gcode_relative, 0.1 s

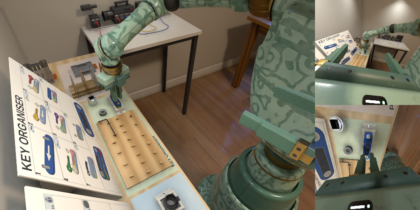R 449 -455 57, 0 -1 -100, -94 -33 0, 13. L 341 17 354, 21 -97 -7, -97 -21 -12, 110. Base. Camera 613 134 577, -37 -63 -69, -87 50 1

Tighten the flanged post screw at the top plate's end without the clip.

T1 G91 G1 X-0.1 Y3.2 Z-0.6 A0.0 B0.0 C3.5 S13.4
